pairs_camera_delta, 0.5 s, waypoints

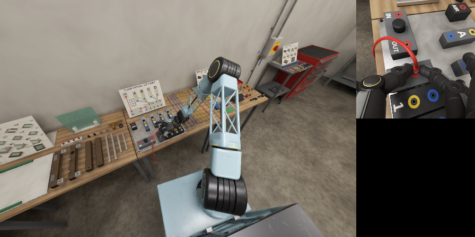R -162 126 1080, -72 52 45, -17 -77 62, 6, tips 0 -16 175, 30 95 176, 0 14 178, -30 94 176. Base. Head -17 49. Camera 1835, 0 -66 -75

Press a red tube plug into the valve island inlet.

position x=+0 y=+7 z=+8 rotation rx=+0.0 ry=+0.4 rz=+0.3 grip=-6 thumb thumb_x=+0 thumb_y=+21 thumb_z=-9 index index_x=+0 index_y=+1 index_z=+0 middle middle_x=+0 middle_y=-37 middle_z=-22 ring ring_x=+0 ring_y=+1 ring_z=+0 | base forward=+0 left=+0 turn_left=+0.0 | head pan=+0.1 tilt=+0.0
